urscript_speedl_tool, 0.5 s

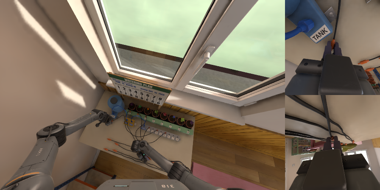R 54 990 -164, 51 72 -47, 68 0 73, 12. L -328 1000 144, -3 100 -2, 43 0 -90, 12. Base. Head 0 66. Camera 1018, 0 91 41, 100 0 0

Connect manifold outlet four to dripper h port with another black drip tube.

speedl(in_tool([-0.066, 0.051, 0.017, -0.11, -0.01, -0.12]), a=5) # right
rq_move(254) # right
speedl(in_tool([-0.038, 0.066, -0.010, 0.02, 0.00, 0.48]), a=5) # left
rq_move(254) # left
set_base([0.000, 0.000, 0.000])
set_head([0.00, 0.00])
